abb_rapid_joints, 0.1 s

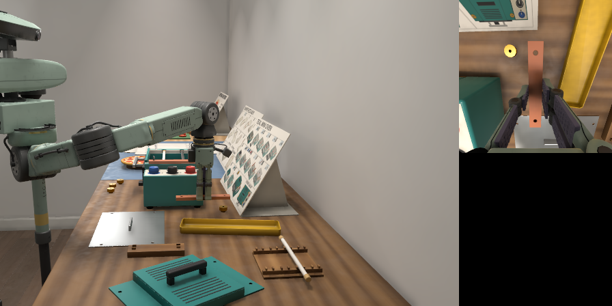R joints 28 104 -80 98 -75 98 44, 689 196 82, 0 0 -100, 48 -88 0, 23. Torso joints 617. Base. Camera 1209 -1003 473, -34 92 -20, 94 35 2
MoveAbsJ [28.1,104.0,-79.6,98.2,-74.6,97.8,44.0], vmax, fine, tool0;
g_MoveTo 23.2;
Set_torso [616.6];
Set_base [0.0,0.0,0.0];

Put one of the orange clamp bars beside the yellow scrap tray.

MoveAbsJ [28.8,101.0,-83.0,100.5,-77.9,94.6,43.8], vmax, fine, tool0;
g_MoveTo 13.6;
Set_base [0.1,0.0,0.0];
